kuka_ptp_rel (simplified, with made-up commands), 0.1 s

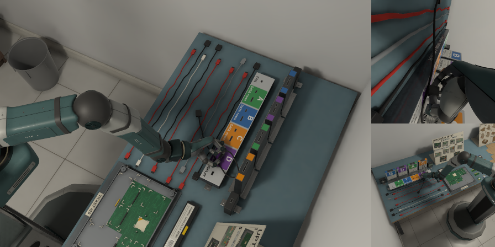R joints 47 77 87 -51 -66, 500 -517 43, 3 -85 -53, 100 0 6, 7, tips 12 31 106, 19 63 108, 7 45 63. Torso joints 769. Base. Camera 28 -795 1431, 34 30 -89, 55 -83 -7

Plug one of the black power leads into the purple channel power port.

PTP_REL {A1 0.04, A2 -0.02, A3 -0.02, A4 0.17, A5 0.46}
GRIP(0.0)
